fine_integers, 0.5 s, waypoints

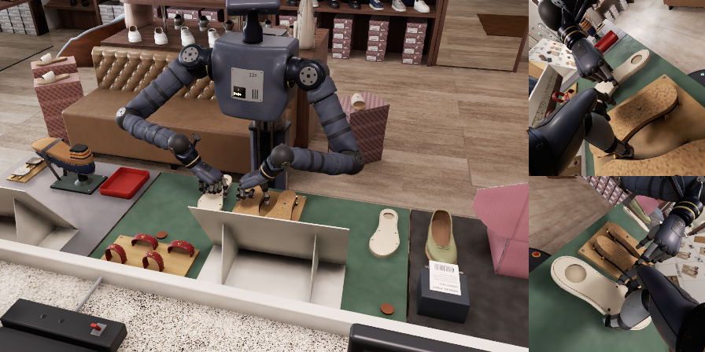R 374 -36 51, 0 1 -100, -6 100 1, 43, tips 15 7 124, 16 86 125, 7 44 66, -10 40 58, -21 40 53. L 384 115 69, 0 0 -100, -9 100 -1, 60, tips 15 4 125, 15 -98 125, 6 -44 74, -10 -40 66, -22 -39 59. Camera 1548 599 988, -78 -30 -55, -34 94 -1
37368,-3579,5130,873,-31402,-149,4297,1520,692,12442,1600,8562,12547,662,4415,6555,-952,3995,5825,-2114,3987,5260,38403,11523,6910,-1489,31346,-80,6011,1514,431,12456,1521,-9785,12542,611,-4376,7412,-986,-4042,6578,-2154,-3945,5942

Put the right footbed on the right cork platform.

38269,4815,9096,993,-31422,-148,2843,1692,3454,12136,1778,5788,12139,663,4518,6250,-1050,4144,5677,-2096,4042,5177,37151,23410,8129,-1477,31374,-83,6015,1522,439,12458,1526,-9777,12546,612,-4376,7422,-989,-4052,6550,-2076,-3954,5960
